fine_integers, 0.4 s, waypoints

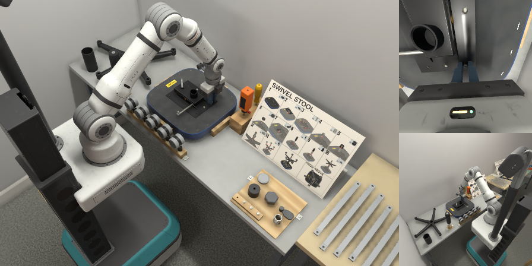R 599 -36 755, -1 0 -100, 100 1 -1, 12. Base. Camera -239 -814 1965, 43 44 -79, 72 -70 0
59895,-3635,75463,-21983,-22315,183,1221,0,0,0

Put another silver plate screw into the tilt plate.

59874,-3698,75825,-21952,-22273,186,2164,15,2,-2
